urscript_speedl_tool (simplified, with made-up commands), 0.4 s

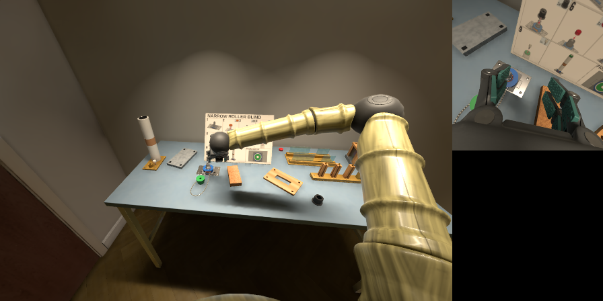R -47 482 652, -11 77 63, 99 3 13, 73. Head -11 34. Camera 608, 0 56 83, 100 0 0

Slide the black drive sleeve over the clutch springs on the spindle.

speedl(in_tool([-0.046, 0.194, -0.118, -0.23, -0.12, 0.34]), a=5)
rq_move(88)
set_head([0.00, 0.00])
